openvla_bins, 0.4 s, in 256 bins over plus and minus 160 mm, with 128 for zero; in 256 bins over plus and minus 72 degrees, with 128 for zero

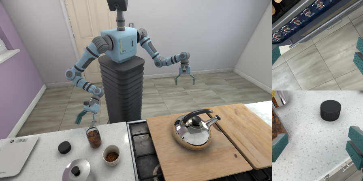R -331 219 783, -29 89 -35, -93 -19 31, 100. L 402 -49 1019, 10 97 24, -91 -1 41, 120. Camera 728, 2 -79 -61

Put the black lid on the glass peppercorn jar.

87 147 93 149 147 136 213 128 128 128 128 128 128 255
